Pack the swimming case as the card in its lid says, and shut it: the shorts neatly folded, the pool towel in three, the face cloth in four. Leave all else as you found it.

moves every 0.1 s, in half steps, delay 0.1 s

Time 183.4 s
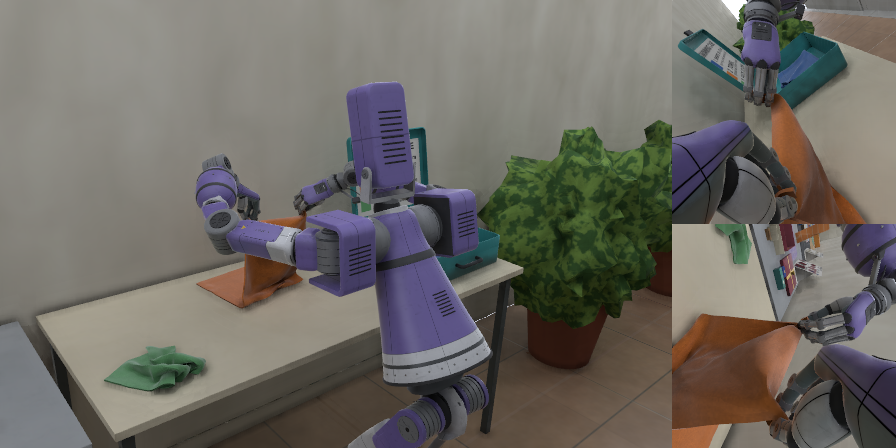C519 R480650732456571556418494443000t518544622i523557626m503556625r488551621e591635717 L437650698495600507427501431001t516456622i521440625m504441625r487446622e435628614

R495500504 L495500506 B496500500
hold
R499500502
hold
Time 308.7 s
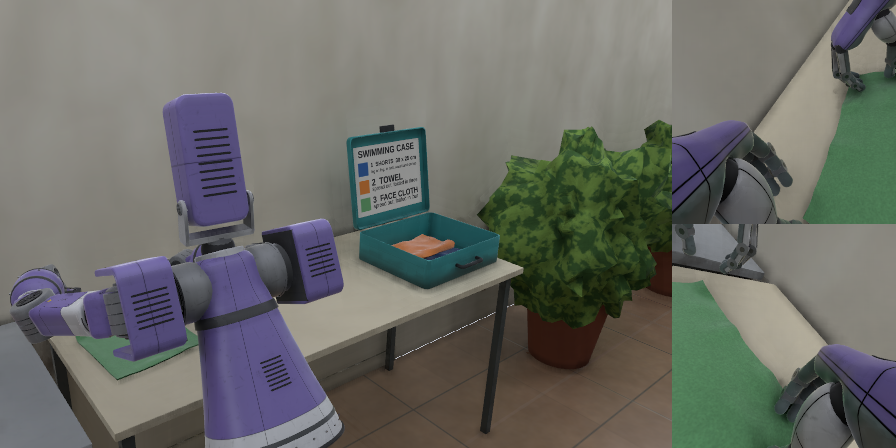C519 R367719667497600501407497536032t514521624i521568625m504568625r488568622e457654630 L320708633500600504505504400034t515478624i521428625m504429626r487428622e346651539

R499488502t501494500i500505500r500505500e500488504 L509482496498484499500t500503500i500497500m500497500r500497500
R500480500m500502500e504482509 L509482496498486499500
R500482500t500502500 L506488496500492500500
Rt500505500
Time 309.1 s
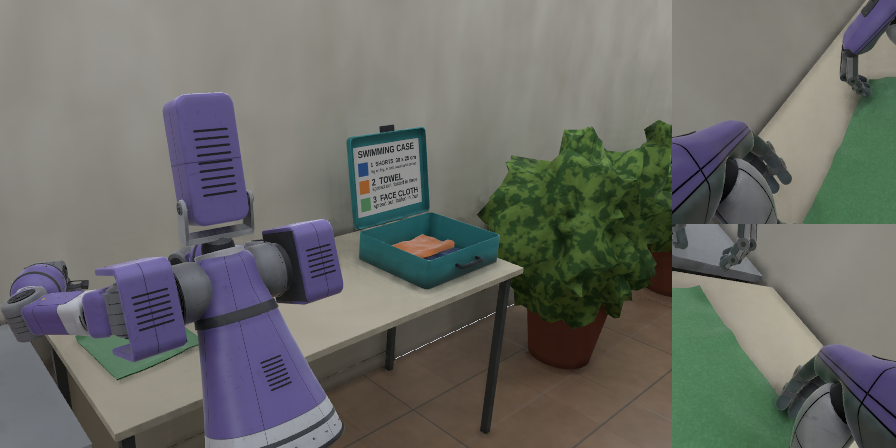C519 R366716667497600501407497536044t515514624i521573625m504573625r488574622e457652630 L322704632500600503516503401040t515481624i521425625m504425626r487425622e344648535

Rt500506500
hold
R500494500t500499500i500503500m500503500r500503500 L504498497t500502500i500498500m500498500r500498500
R507468490500506500500 L518486487500496500500t500503500
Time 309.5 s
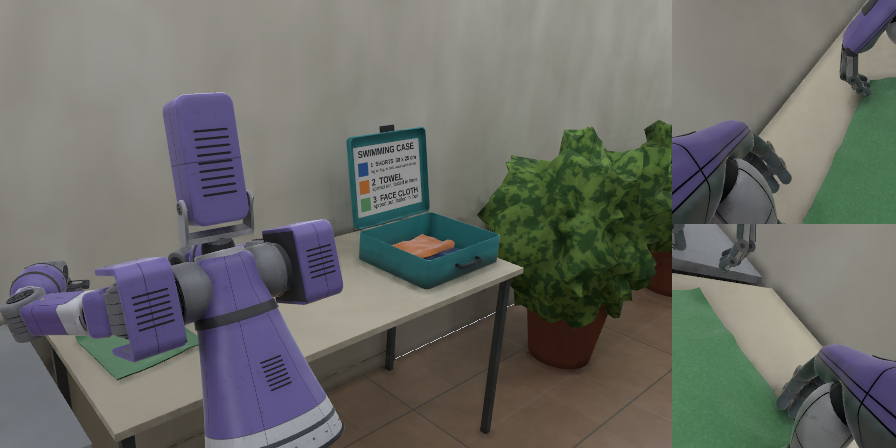C519 R366715667497600501407497536038t515520624i521573625m504573625r488574622e457651631 L322704632499600504516504401041t515481624i521425625m504425626r487425622e343648534

R516442481500510500500t500497500i500503500m500504500r500503500 L531474475500494500500
R527434473500510500500t500497500i500503500m500504500r500503500 L538466470500492500500t501504500i500497500m501497499r500497500
R531440466498508499500t500497500i500503500r500503500 L539466468498492499500t501502500i500498500
R533450465498506499500t500496500i500504500m500504500r500504500 L538468470498492499500t500504500i500496500m500495500r500495500
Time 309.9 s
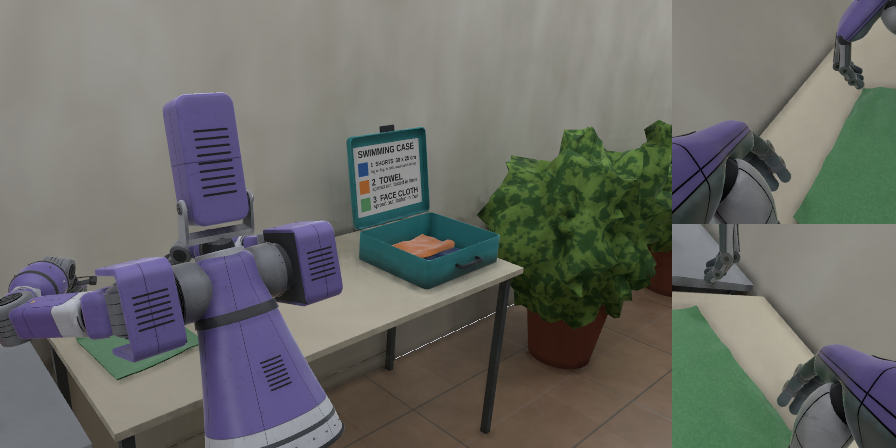C519 R370704663497600502409497542046t515516624i521577625m504578625r488578622e465647635 L329698626499600504521504402047t515485624i521422625m504422625r487422622e340647528

R534454464498506499500m500502500 L536468469498492499500t500502500i500498500m500498500r500498500
R535456462499506497500t500495500i500504500m500504500r500505500 L536468469498494499500t500505500i500495500m500496500r500495500e488482471
R535456462499506497500t500498500i500502500m500502500r500502500 L538466470498494499500t500502500i500498500m500498500r500498500
R538458461498506499500t500495500i500505500m500505500r500505500 L539468468498492499500t500505500i500495500m500495500r500495500
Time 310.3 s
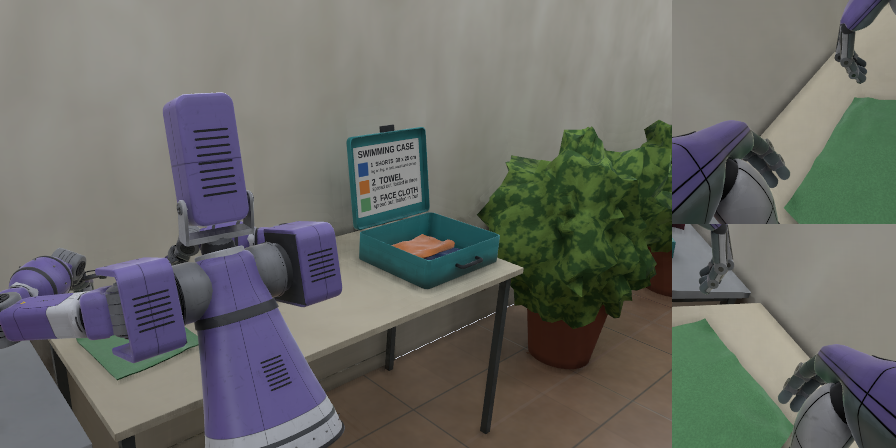C519 R378694655498600502411497546054t515512624i521581625m504582625r488582622e475642638 L337691620499600503526503404055t515488624i521418626m504418625r487417622e337644520

R538456461498506499500t500498500i500502500m500502500r500501500e534476508 L539468468498492499500t500502500i500498500m500498500r500499500
R535456462499506497500t500494500i500505500m500505500r500505500e530472507 L538468470498494499500t500505500i500495500m500495500r500495500
R532460465499506497500i500504500 L534468473498494499500
R520474479498504499500 L523480482
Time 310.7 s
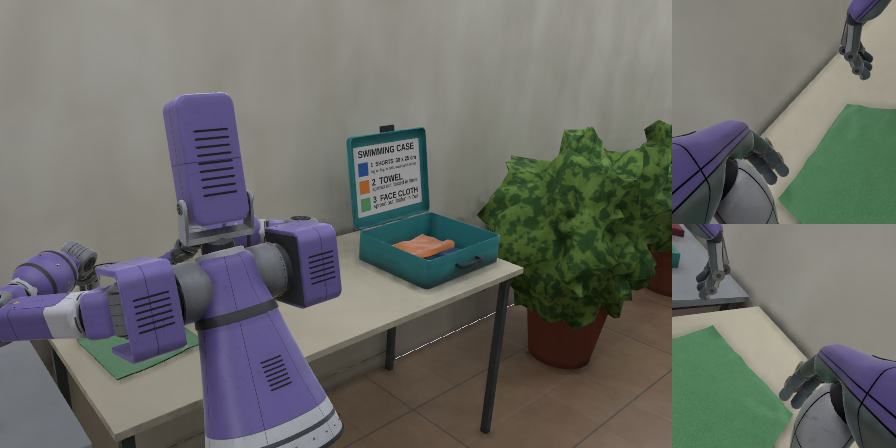C519 R386684646498600502414498550063t515508624i521586625m504586625r488586622e483638640 L345684613499600502531502405063t515492624i521414626m504414625r487413622e335641516

R508492493 L507496495498498499500
hold
hold
R494524504500504500500 L503522504500490500500
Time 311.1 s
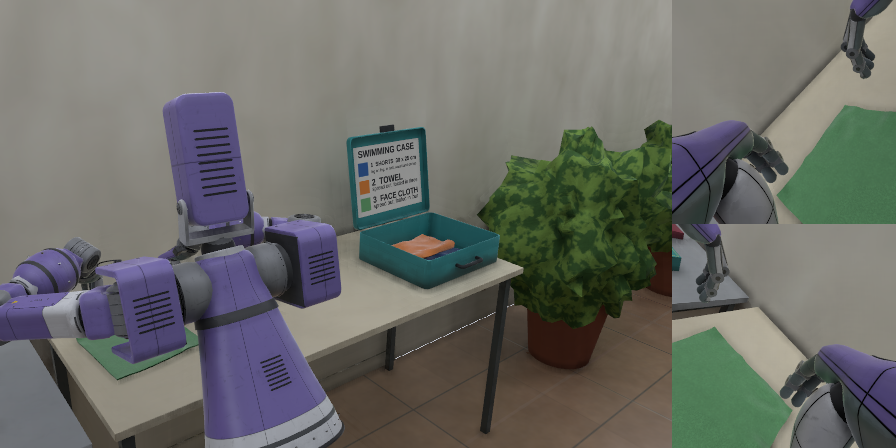C519 R388682645498600501414498551067t515505624i521588625m504588625r487588622e485636640 L347682611499600501533502406067t515494624i521412626m504412625r487411622e335640515

R490546506500510500500 L505546507502480501500
R491560509500514500500 L507558508500476500500
R491556509500514500500 L507556508500476500500
R491558509500512500500 L505558507500476500500e511526522
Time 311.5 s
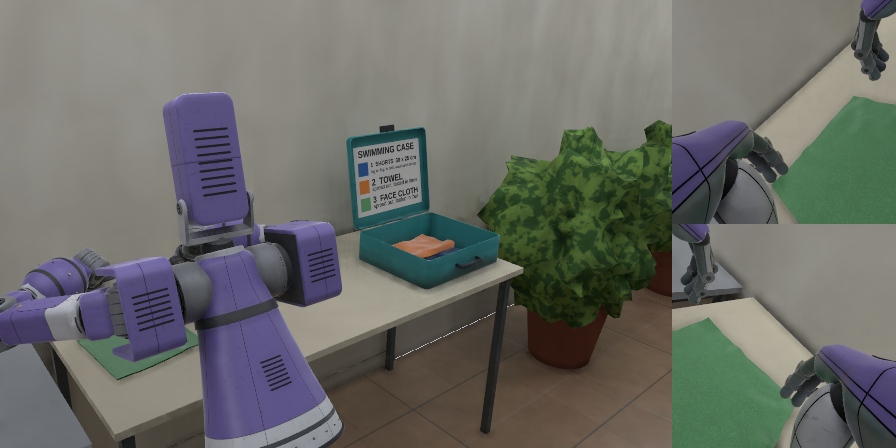C519 R386692646499600501418498558067t515505624i521588625m504588625r488588622e483640639 L348691613499600502546502411067t515494624i521412626m504412625r487411622e337645517

R489556508500512500500 L504556509502476501500
R489554508502514501500e481522493 L506554510502476501500
R491554509502514501500 L507556508500476500500
R491558509500512500500 L507558508500476500500
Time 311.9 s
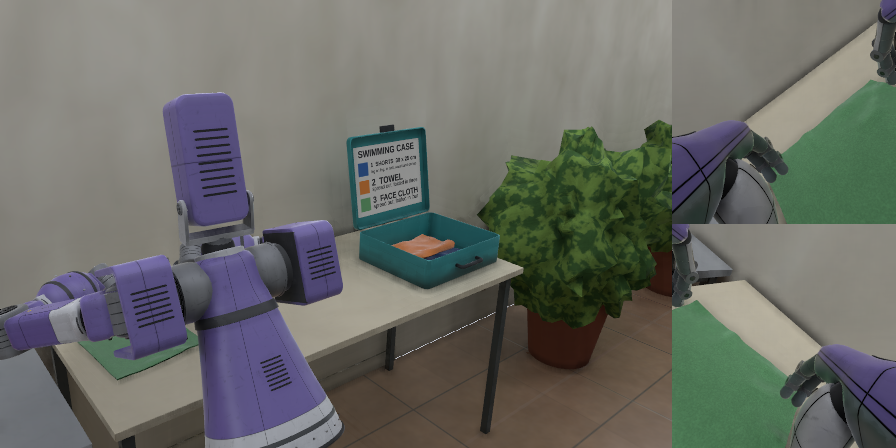C519 R384703648499600501424498565067t515505624i521588625m504588625r488588622e479646638 L349703615499600502561502421067t515494624i521412626m504412625r487411622e339651521

R492554507500512500500 L505554507500478500500
R495542504 L503542504499486502500
R497532501 L502532501
R500524500 L500524500
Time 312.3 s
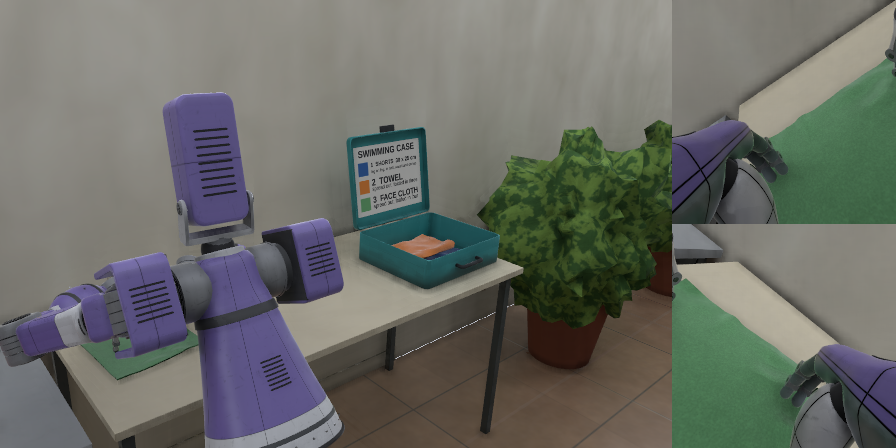C519 R382714649499600501429498570067t515505624i521588625m504588625r488588622e475652635 L350714616498600501571502430067t515494624i521412626m504412625r487411622e344658526

R500522500 L500524500
R500518500 L500518500
R500512500 L500510500
R500508500 L500506500
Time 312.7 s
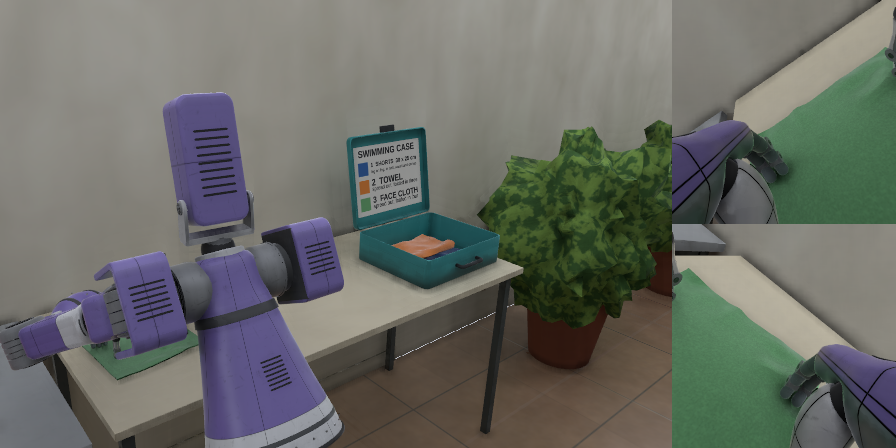C519 R382718649499600501429498570067t515505624i521588625m504588625r488588622e475655634 L350718616498600501571502430067t515494624i521412626m504412625r487411622e345660526

R500506500 L500506500
R500506500 L500506500
hold
Rt501501501m500501501 L500504500
Lt501501500
hold
Rm500502500
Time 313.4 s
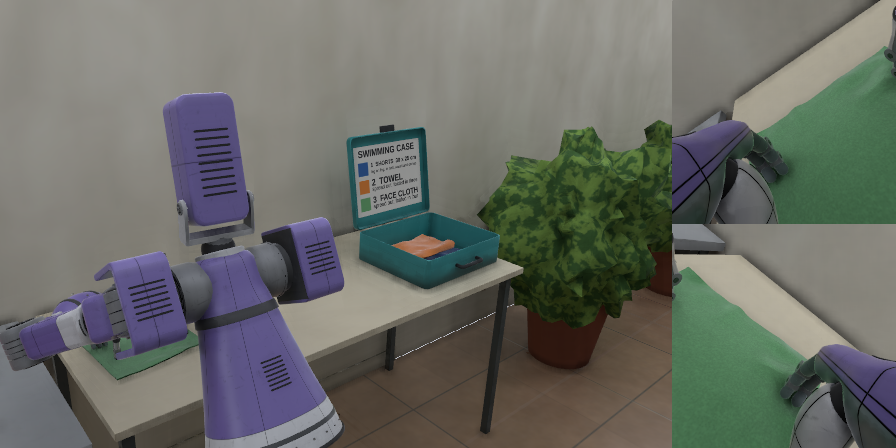C519 R382719649499600502429498570068t515505625i521588625m504587625r488588622e475655634 L350719616498600501571502429067t515494624i521412626m504412625r487411622e345660526

Rt501502500i500498500m500499500r500498500 Lt501499500i500502500m500502500r500502500
Rt501504500i500496500r500494500 Lt501494500r500506500
Rt501514499i500491500m500495499 Lt501487500i500506500m500503500
Rt502527497i499485499m500491499r500495500 Lt501476498i499512499m500506499r500505500
Rt502534494i499481498m500488499r500496500 Lt502468495i499518499m500510499r500503500
Ri500484498m500488499r500492500 Lt502475495i500515498m500511499r500506500
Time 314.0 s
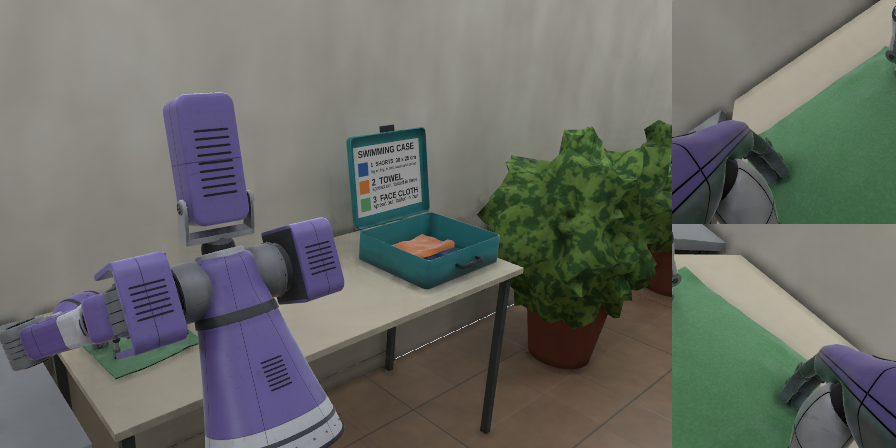C519 R382719649499600501429498570051t515516624i521580625m504583624r488582622e475655634 L350719616498600501571502429052t515484624i521418625m504415625r487417622e345660526

Rt501512497m500491499r500491500 L500504500502500501500t501488497m500508500r500507500
Rt500497501i500499500m500497500r500495500 Lt500503501i500501500m500503500r500504500e497494501
Rt499486504i500505501m500501501 Lt499514504i500496501m500500501r500502500
Rt498477505i500512502m500507502r500505500 Lt498522504i500491501m500496501r500498500
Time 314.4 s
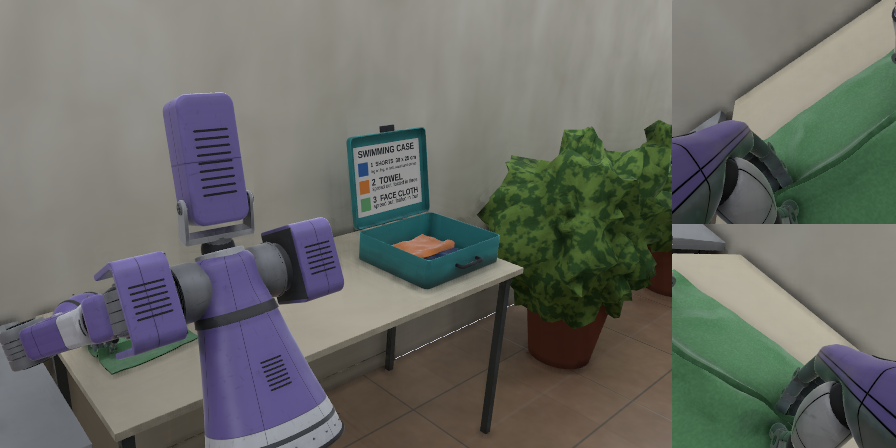C519 R382719649499600502429498570014t517539620i521565623m504571623r488574622e475655634 L350719616498600502571503429018t517462620i521432624m504426624r487424622e345660526

R500502500502502501500t498483504i500508502m500503502r500501500 Lt499517503i500494501m500500501r500501500
Rt499484502i500508501m500504501r500502500 Lt499515502i500494501m500499501r500500499
R502506501500500500500t499491501i500502501m500500501r500498500 Li500499501m500502501r500502500
Ri501500500
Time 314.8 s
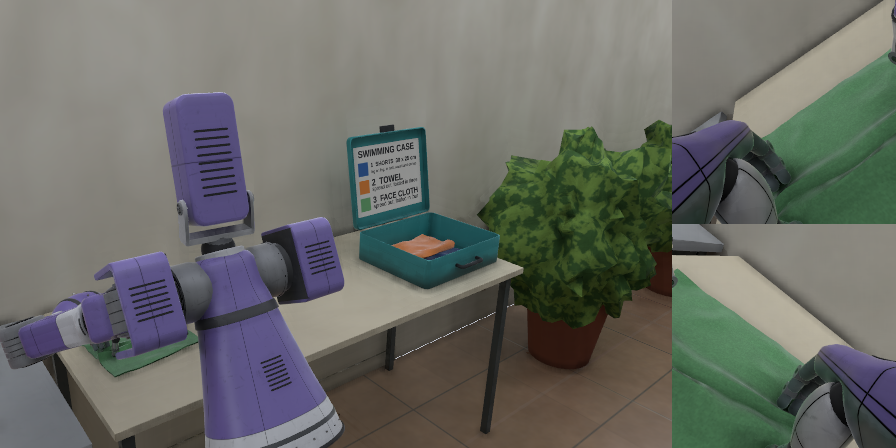C519 R382719649498600503429497571039t515521624i521575625m504575625r488576622e475655634 L350719616498600502571503429040t515479624i521424625m504424625r487424622e345660526

Rt500500501i500497500m500498501r500497500 Lt500500501i500502500m500503500r500502500
Rt501506499i500496499m500499499r500495500 Lt500494499i500503499m500502499r500506500
Rt501518496i499491498m500496498r500495500 Lt501482496i500510498m500505498
Rt503529492i500486497m500492498r500496500 Lt503470492i500516497m500508498
